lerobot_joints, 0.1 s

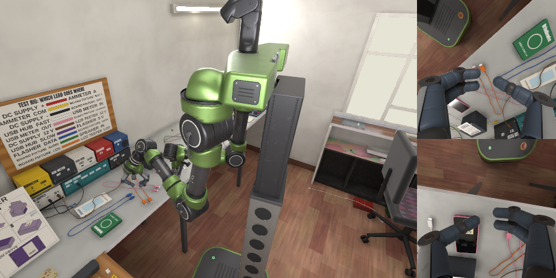R joints -20 -5 103 -40 -107 -82, 412 -172 872, 0 0 -100, -5 100 0, 20, tips 0 -19 129, 12 18 130, -12 18 130. L joints -25 5 110 -33 -91 -131, 497 90 983, 0 0 -100, 84 54 0, 20, tips 0 19 130, 12 -18 130, -12 -18 130. Torso joints 717. Base. Camera -136 754 1757, 31 -81 -50, -93 -37 2
{"right_j1.pos": -20.1, "right_j2.pos": -4.6, "right_j3.pos": 103.0, "right_j4.pos": -40.2, "right_j5.pos": -107.3, "right_j6.pos": -82.1, "right_grip.pos": 16, "right_thumb_x.pos": 0.0, "right_thumb_y.pos": -19.1, "right_thumb_z.pos": 129.4, "right_index_x.pos": 11.5, "right_index_y.pos": 18.4, "right_index_z.pos": 130.3, "right_middle_x.pos": -11.5, "right_middle_y.pos": 18.4, "right_middle_z.pos": 130.3, "left_j1.pos": -25.1, "left_j2.pos": 5.5, "left_j3.pos": 110.4, "left_j4.pos": -32.9, "left_j5.pos": -91.5, "left_j6.pos": -130.5, "left_grip.pos": 16, "left_thumb_x.pos": 0.0, "left_thumb_y.pos": 19.1, "left_thumb_z.pos": 129.8, "left_index_x.pos": 11.5, "left_index_y.pos": -17.7, "left_index_z.pos": 130.4, "left_middle_x.pos": -11.5, "left_middle_y.pos": -18.0, "left_middle_z.pos": 130.3, "t1.pos": 717.2, "forward.pos": 0.0, "left.pos": 0.0, "turn_left.pos": 0.0}

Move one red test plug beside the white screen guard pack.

{"right_j1.pos": -20.0, "right_j2.pos": -4.5, "right_j3.pos": 102.8, "right_j4.pos": -40.2, "right_j5.pos": -107.3, "right_j6.pos": -82.2, "right_grip.pos": 16, "right_thumb_x.pos": 0.0, "right_thumb_y.pos": -19.6, "right_thumb_z.pos": 128.9, "right_index_x.pos": 11.5, "right_index_y.pos": 18.3, "right_index_z.pos": 130.2, "right_middle_x.pos": -11.5, "right_middle_y.pos": 18.3, "right_middle_z.pos": 130.4, "left_j1.pos": -25.1, "left_j2.pos": 5.6, "left_j3.pos": 110.2, "left_j4.pos": -32.9, "left_j5.pos": -91.5, "left_j6.pos": -130.5, "left_grip.pos": 16, "left_thumb_x.pos": 0.0, "left_thumb_y.pos": 19.1, "left_thumb_z.pos": 129.9, "left_index_x.pos": 11.5, "left_index_y.pos": -17.6, "left_index_z.pos": 130.5, "left_middle_x.pos": -11.5, "left_middle_y.pos": -18.7, "left_middle_z.pos": 130.4, "t1.pos": 717.1, "forward.pos": -1.8, "left.pos": -2.0, "turn_left.pos": -0.1}
